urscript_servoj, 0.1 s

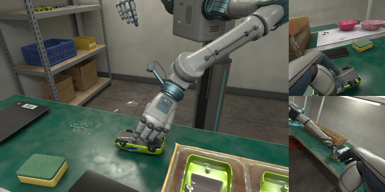R joints 147 30 43 113 19 -33 -44, 434 72 282, -16 37 -92, 40 87 28, 93, tips 15 -10 122, 21 103 119, 4 105 123, -13 105 119, -28 101 98. L joints 116 78 40 86 52 29 -94, 611 504 49, 40 -32 -86, -65 -76 -2, 6, tips 17 -30 121, 15 -66 123, 6 -36 87, -8 -31 78, -18 -32 70. Torso joints 722. Camera 751 894 392, -34 -81 -48, -91 40 -3
servoj([2.5701, 0.5270, 0.7551, 1.9662, 0.3386, -0.5711, -0.7611]) # right
rq_move(0) # right
set_thumb([0.015, -0.010, 0.122]) # right
set_index([0.021, 0.103, 0.119]) # right
set_middle([0.004, 0.105, 0.123]) # right
set_ring([-0.013, 0.105, 0.119]) # right
set_little([-0.028, 0.101, 0.098]) # right
servoj([2.0225, 1.3674, 0.6938, 1.5082, 0.9106, 0.5041, -1.6467]) # left
rq_move(239) # left
set_thumb([0.017, -0.030, 0.121]) # left
set_index([0.015, -0.066, 0.123]) # left
set_middle([0.006, -0.036, 0.087]) # left
set_ring([-0.008, -0.031, 0.078]) # left
set_little([-0.018, -0.032, 0.070]) # left
set_torso([0.722])

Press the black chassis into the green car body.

servoj([2.5639, 0.5193, 0.7572, 1.9550, 0.3407, -0.5757, -0.7582]) # right
servoj([1.9988, 1.3480, 0.6881, 1.4906, 0.9173, 0.4867, -1.6251]) # left
rq_move(231) # left
set_thumb([0.014, -0.027, 0.123]) # left
set_middle([0.006, -0.036, 0.086]) # left
set_little([-0.017, -0.032, 0.070]) # left
